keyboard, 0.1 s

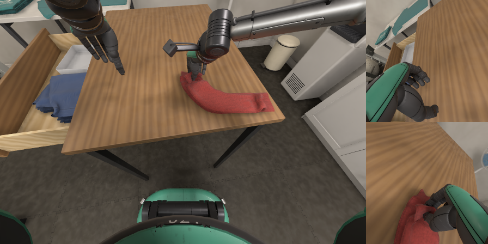R 37 330 388, 0 100 0, -22 0 98, 0, tips 13 47 121, 19 58 125, 4 58 126, -13 52 121, -27 53 109. L -184 225 327, 0 100 1, 50 1 -87, 52, tips 15 -13 124, 21 -80 125, 4 -80 125, -12 -81 122, -28 -83 109. Base. Head 0 46. Camera 1187, 0 86 51, 100 0 0

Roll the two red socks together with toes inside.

R> a2 r1 w1 q1
